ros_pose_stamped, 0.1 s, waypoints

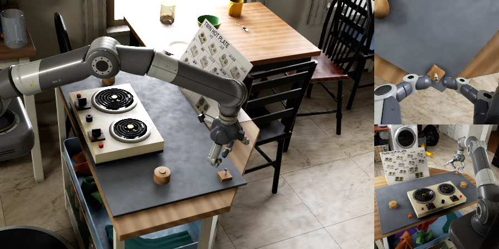R 727 -329 945, 3 4 -100, 87 50 5, 20, tips 0 -23 158, 30 124 157, 0 20 160, -30 122 159. Base. Camera -41 -1405 2050, 40 70 -59, 89 -45 8
pose: {position: {x: 0.7272, y: -0.3286, z: 0.9453}, orientation: {x: 0.500, y: 0.866, z: 0.025, w: 0.005}}
gripper: {position: 0.0196}
thumb: {thumb_x: 0.0000, thumb_y: -0.0226, thumb_z: 0.1575}
index: {index_x: 0.0303, index_y: 0.1244, index_z: 0.1570}
middle: {middle_x: 0.0000, middle_y: 0.0203, middle_z: 0.1600}
ring: {ring_x: -0.0303, ring_y: 0.1221, ring_z: 0.1594}
base: {forward: 0.0000, left: 0.0000, turn_left: 0.000}

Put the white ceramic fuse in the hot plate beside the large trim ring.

pose: {position: {x: 0.7370, y: -0.3447, z: 0.9353}, orientation: {x: 0.500, y: 0.866, z: 0.024, w: 0.010}}
gripper: {position: 0.0189}
thumb: {thumb_x: 0.0000, thumb_y: -0.0227, thumb_z: 0.1574}
index: {index_x: 0.0303, index_y: 0.1243, index_z: 0.1571}
middle: {middle_x: 0.0000, middle_y: 0.0196, middle_z: 0.1597}
ring: {ring_x: -0.0303, ring_y: 0.1251, ring_z: 0.1565}
base: {forward: 0.0002, left: 0.0000, turn_left: 0.000}
